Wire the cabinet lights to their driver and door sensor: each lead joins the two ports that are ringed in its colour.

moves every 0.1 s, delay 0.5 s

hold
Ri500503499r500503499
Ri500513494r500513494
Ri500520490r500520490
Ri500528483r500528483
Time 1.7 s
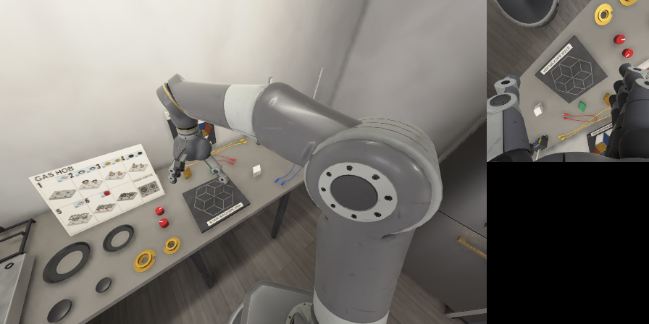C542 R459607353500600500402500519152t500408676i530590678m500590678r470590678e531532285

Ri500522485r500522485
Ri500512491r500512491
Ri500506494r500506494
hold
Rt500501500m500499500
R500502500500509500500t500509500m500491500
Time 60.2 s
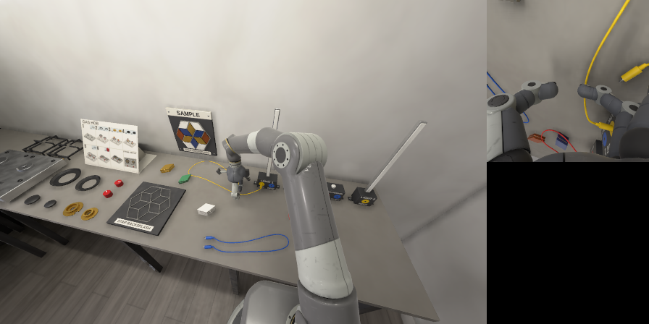C542 R492676388509597477520521596029t500473658i530625657m500525660r470625657e530562329

R502501527507496501500
R501501516
R500500506502499500500
R500500501
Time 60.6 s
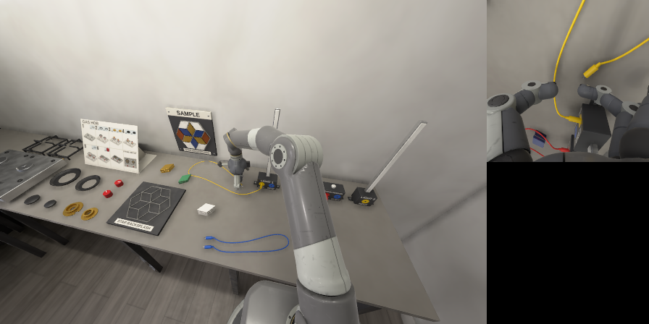C542 R493674404509599489512510599029t500473658i530625657m500525660r470625657e530566332

hold
hold
R500504498500504501500
R498509496500511501500
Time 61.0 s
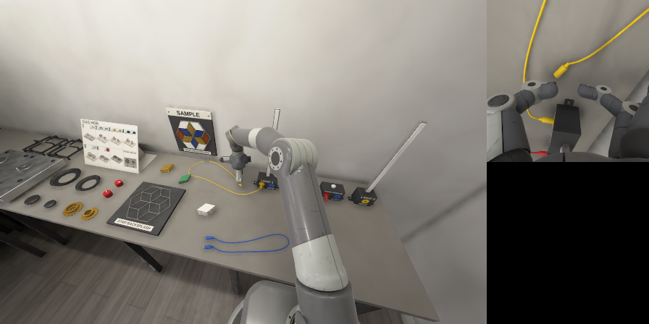C542 R494675416507600498506501600029t500473658i530625657m500525660r470625657e529570334

R498512495500515500500
R497513494500516500500e499503502
R498514494500515500500
R499516496500514500500
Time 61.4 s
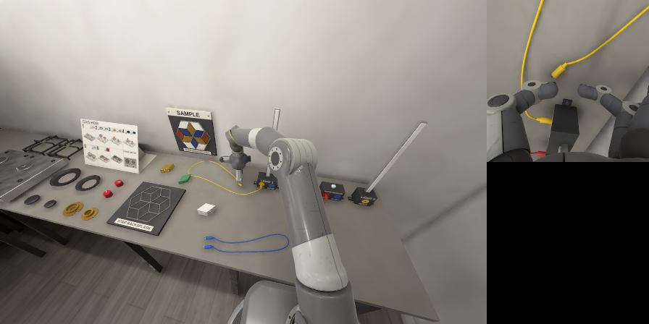C542 R494675417507600499506500600029t500473658i530625657m500525660r470625657e529570334

R498517497500510500500
R499517498
R500512499501501500500
R500505500
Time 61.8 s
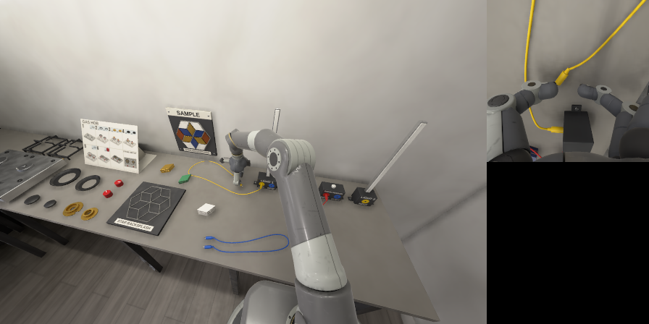C542 R493680414506600498526500597029t500473658i530625657m500525660r470625657e529571335

hold
Rt500499501m500500501
Rt500501501
Rt500505501m500496501
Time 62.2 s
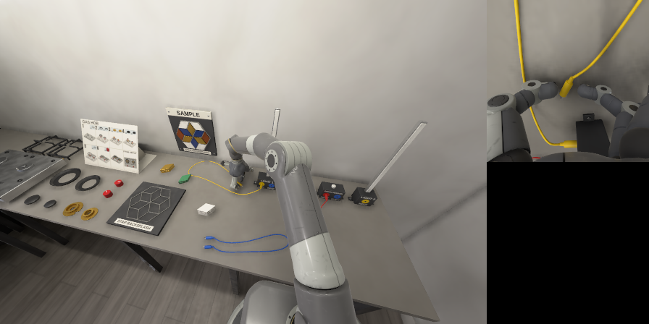C542 R492688413506600497540500592029t500473658i530625657m500525660r470625657e527574336

hold
Rm500496500
Rt500503500m500495500
hold
Rt500503500m500496500
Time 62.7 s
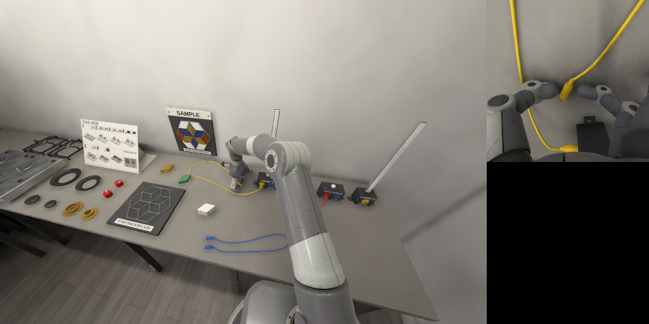C542 R492688413506600498541500591028t500473657i530625657m500525659r470625657e527574337

Rm500496501
R501502500t500503501m500496501
Rt500503501m500496501
Rt500499500m500500501
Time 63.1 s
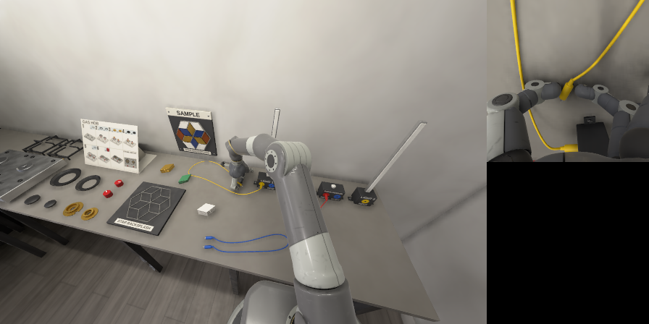C542 R492688413506600498541500591019t500478658i530625657m500520659r470625657e527574337

Rt500508495i500496503m500486491r500496503
Rt500516490i500494505m500473481r500493506
Rt500522485i500492506m500467473r500492506
Rt500520487i500492506m500470477r500492506
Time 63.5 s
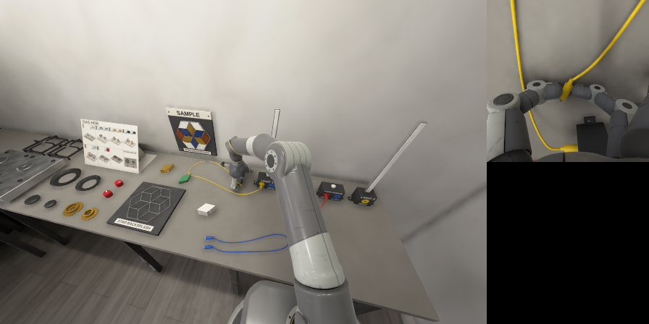C542 R492688413506600498541500591012t500480657i530625657m500515660r470625657e527574337

Rt500522487m500468477r500492506
Ri500492506r500492505
Ri500492506m500468475r500492505
Rt500521486i500492506m500467474r500492505
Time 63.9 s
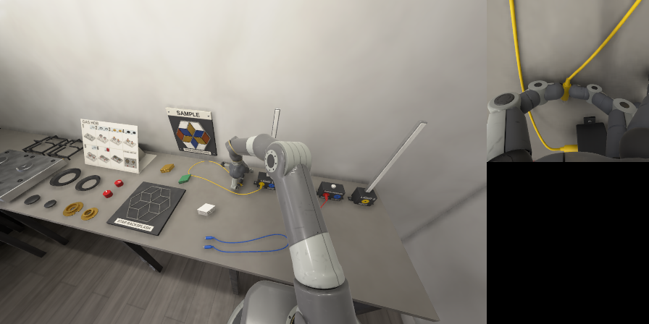C542 R492689413506600498541500591005t500483656i530622658m500511657r470621659e527574336

Ri500492505r500492505
R499496498
R499485498i500492505r500492505
R501468498499496500500i500493505r500493504
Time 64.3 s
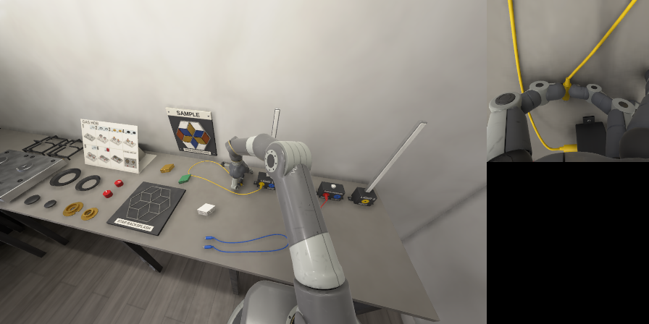C542 R492688413507600499540498591003t500484656i530619661m500511658r470614665e527573336

R503452496501490499500i500495504r500493504
R507446486503487499500i500494504r500494504
R512448475505485499500i500493504r500494503
R519458463505485499500i500492504r500494503
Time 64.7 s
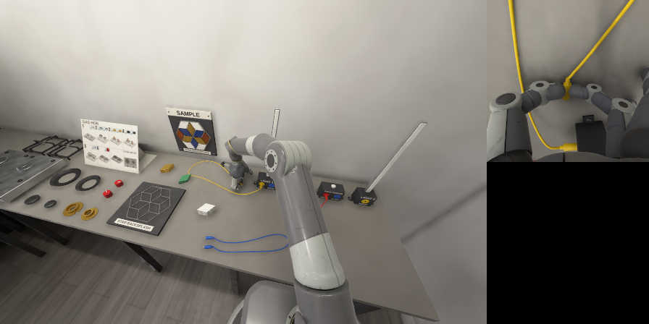C542 R492688413507600499540498591003t500484656i530614665m500511659r470609668e527573336

R524472454504485499500
R529483450504485499500i500495503
R534490448504485499500
R540493450504484500500i500496503
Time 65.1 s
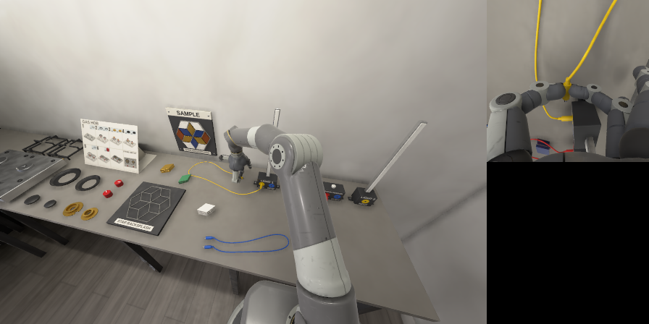C542 R494669410508600502529496596003t500484656i530606670m500511659r470600673e530561327

R546494457505484500500
R551496466504486500500
R552497475503487501500
R552497482503487501500
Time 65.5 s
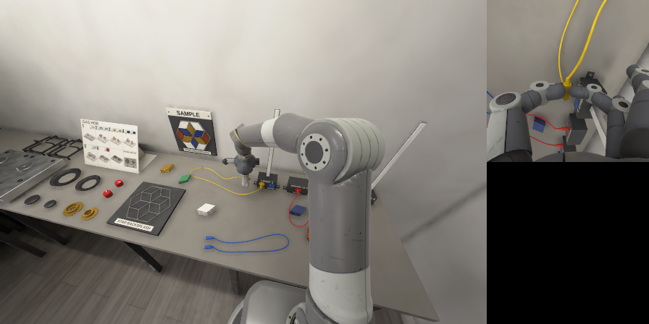C542 R504655392507599513505487599003t500484656i530599674m500511659r470595676e538541304

R550498486504487501500
R547498488503488501500
R546498490502489501500
R545498490503489501500
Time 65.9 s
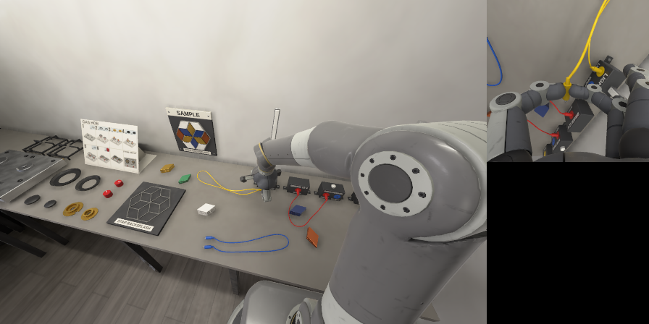C542 R524653373503597522481478596003t500484656i530595676m500511659r470595676e543530279

R545498490503489501500
R546498489503488501500
R549499490503487502500
R552499490503487502500
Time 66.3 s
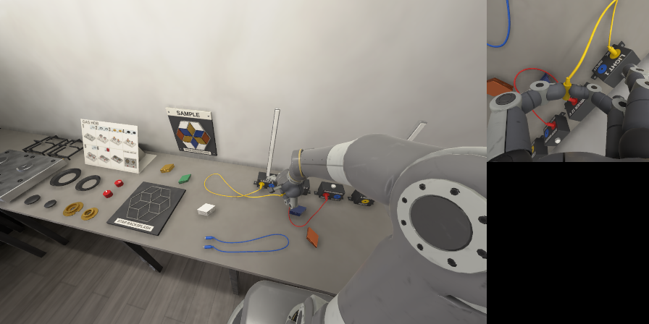C542 R546652366496596528464472589003t500484656i530595677m500511659r470595676e544527267

R558500490504486503500
R562501491504484503500
R564503494503484503500e546512521
R564506497503484504500
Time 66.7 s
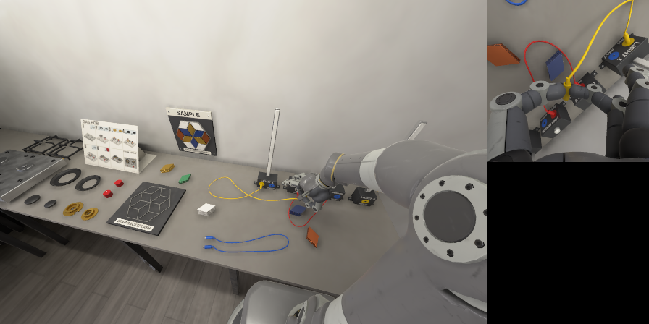C542 R566651361488594532450467580003t500484656i530595677m500511659r470595676e546527265

R564508499503484504500
R563509501503485504500
R561510503503485504500
R559511504503485504500
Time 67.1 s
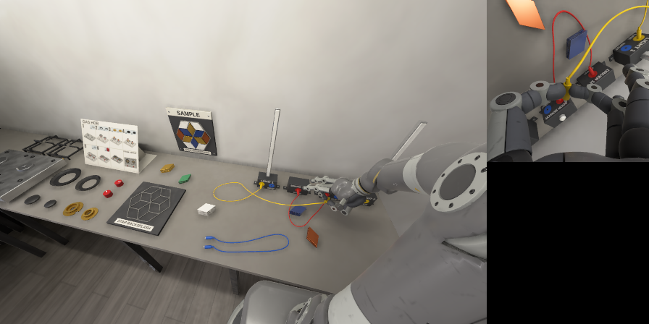C542 R591650357476591533436460565003t500484656i530595677m500511659r470595676e558529271

R553515505502487504500
R548519507502488504500
R540528510502489503500
R533538513501491502500
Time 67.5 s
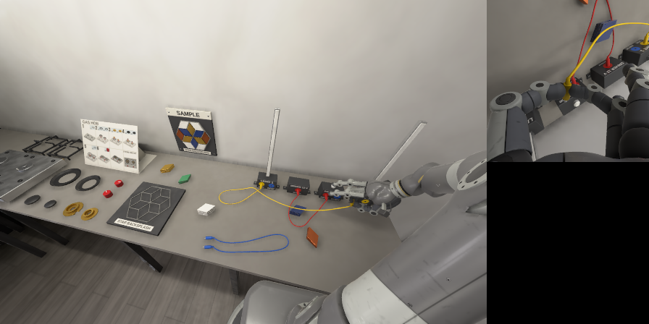C542 R619653357462588530425452546003t500484656i530595677m500511659r470595676e583539280

R521540513501494501500
R509534512501497500500e518534508
R502521508e510518502
R501508504e503505500
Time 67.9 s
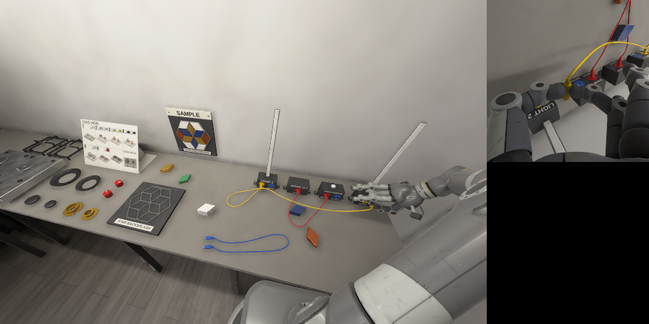C542 R643660358450584523421445527003t500484656i530595677m500511659r470595676e607559288

hold
hold
hold
R500504506
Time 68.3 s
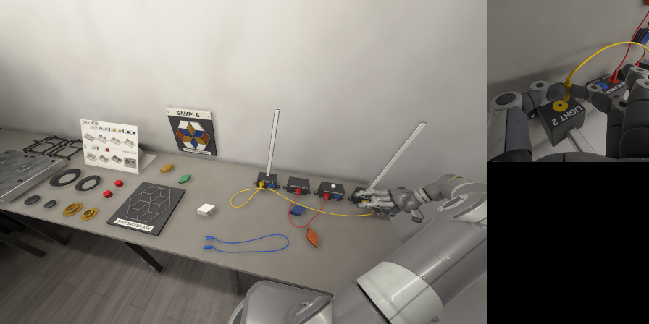C542 R653676363445581519420442518003t500484656i530595677m500511659r470595676e619581294

R500508511
R500507511
R500502508
R500500506
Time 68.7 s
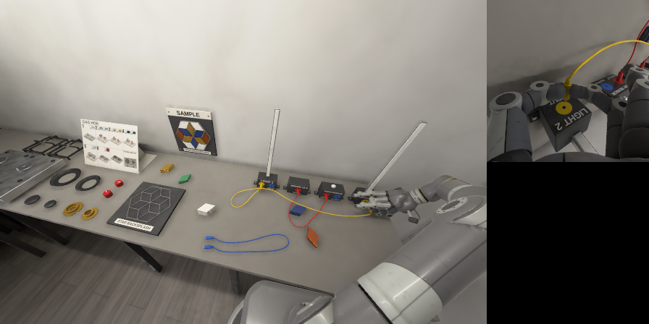C542 R653678364446582519420443518003t500484656i530595677m500511659r470595676e620582295

R501499506
R502500506
R502500506
R502500507
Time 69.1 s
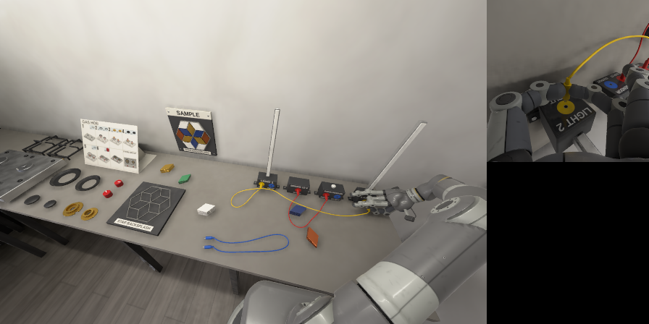C542 R653681368446582519420443518003t500484656i530595677m500511659r470595676e620585297

R502500509
R503499512
R503499513
R502499510
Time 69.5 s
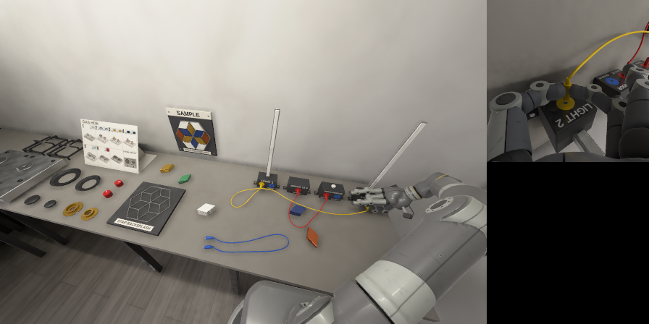C542 R654681371446582519420443518003t500484656i530595677m500511659r470595676e621587299

R501499508501500500500
hold
hold
R500499503
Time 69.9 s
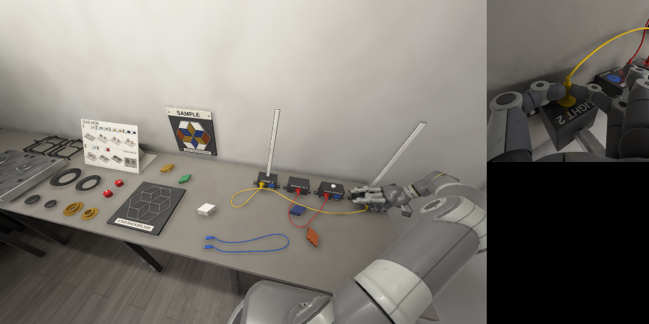C542 R655681373446582519420443518003t500485656i530595677m500512659r470595676e621590301

R499500498
R499500498
hold
R499500499
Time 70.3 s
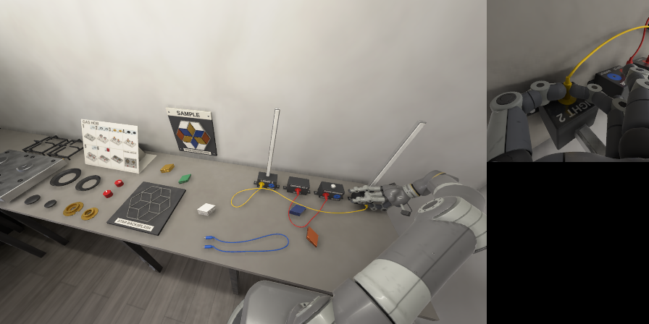C542 R655681374446582519420443518003t500485656i530595677m500512659r470595676e621591302

hold
Rt500516490m500473481
R500500499t500506497m500489495
R500500500t500499500m500500501
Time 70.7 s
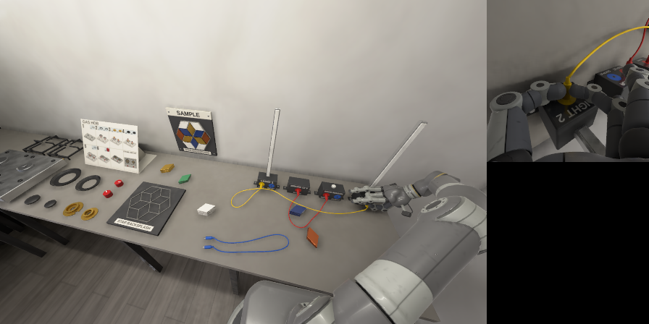C542 R655681373446582519420443518003t500485657i530595677m500512659r470595676e621590300

R500500500t500498500m500502500
R500500499t500497499m500503499
R500499499t500496499m500504499
R501497498t500491500i500515492m500510500r500514493
R505489495t500493501i500517491m500508501r500520489
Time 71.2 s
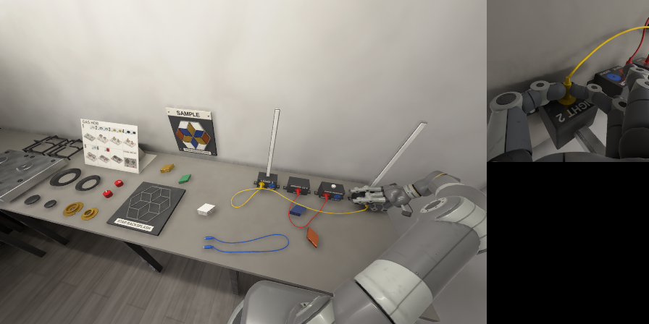C542 R655680373446582519420443518004t500484657i530595677m500512660r470595676e621590300

R507478491i500517490r500522487
R504463485500499500500i500513491r500516489
R495454481499497499500i500509493r500511491
R475461481499492497500t500500501i500509493e485457480
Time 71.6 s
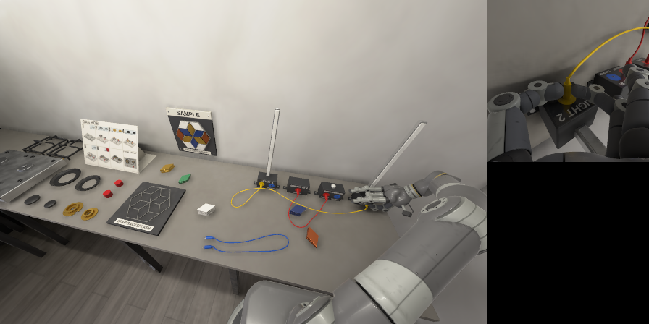C542 R655680373446582519420443518011t500481656i530595677m500516659r470595676e621590300

R455475483499487496500r500504496e483455475
R444487485499484496500r500505496e478457480
R439494488499484496500i500505496r500503497
R437499489499484495500i500504496r500505496
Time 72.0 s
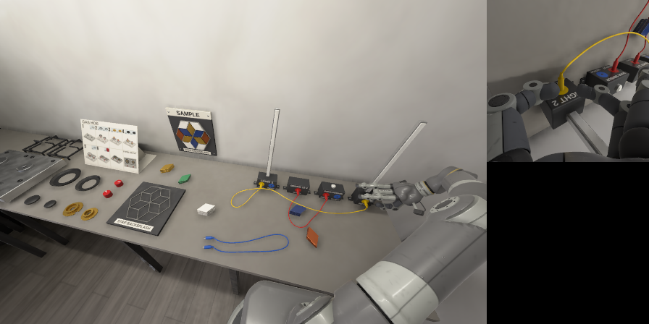C542 R657668367446582519419443517024t500475657i530616665m500522660r470620662e620585297

R436500489500484495500r500502498
R436499488500484496500
R437499488500484496500
R437500489501484495500
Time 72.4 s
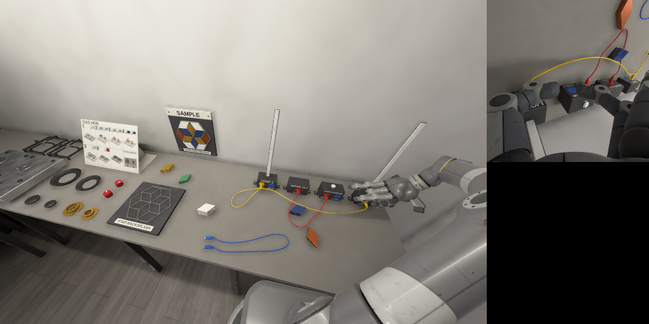C542 R637659360449586508414449501024t500475658i530621660m500522660r470622659e612565287

R437500489501484496500
R437500488501485496500
R438500488502485496500
R438499488503484496500
